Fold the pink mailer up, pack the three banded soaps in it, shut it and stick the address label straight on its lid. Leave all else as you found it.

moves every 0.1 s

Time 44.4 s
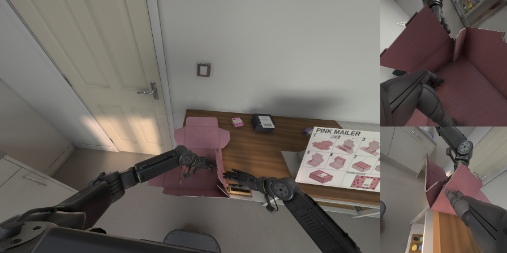C546 R559659300492600505419491557025t547587562i523621577m504629586r485619585l466604570e605608217 L518666323504600501401504487081t513511602i518412605m504411606r490410602l477413587e430612285 E507546

Ri503502500m500500499r500499500
Rr500502497
R507499498499501498500m499500500
R525495496498504496500i502501499
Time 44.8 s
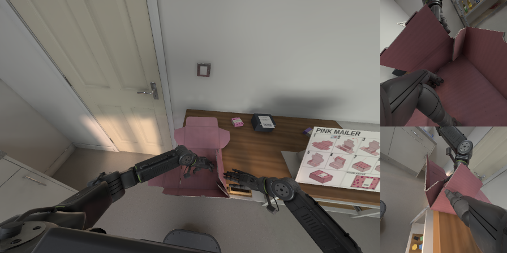C546 R560658299493600505419492558026t547587562i524622578m504629585r486619586l466604570e605608216 L518666323503600501401503487081t513511602i518412605m503411605r490410602l477413587e430612285 E507546

R539492498497503495500
R541490506497495496500 Lm501505501
R537489513498486497500i500500501
R533488518499482497500
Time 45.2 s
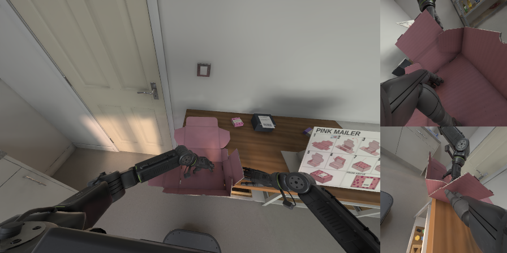C546 R574655302497600502414497552026t547587562i525623578m503629585r486619586l466604570e611602219 L518666323503600501401503487081t513510602i518412605m503410605r490410602l477413587e430612285 E507546

R532488519499480498500i498498503
R530488519499480498500e509490533
R526490516499483499500e509488529 Lt501496500
R516493509
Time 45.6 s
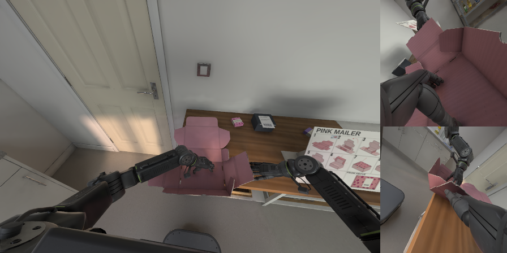C546 R584651307499600500405499533025t547587562i523621581m503629586r486619586l466604570e615598230 L518666323503600501401503487081t513510602i518412605m504410605r490410602l477413587e430612285 E507546

R506497503500496499500
R501499500
Lt500496501
hold
hold
Lt501495501
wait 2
Lm500505502
hold
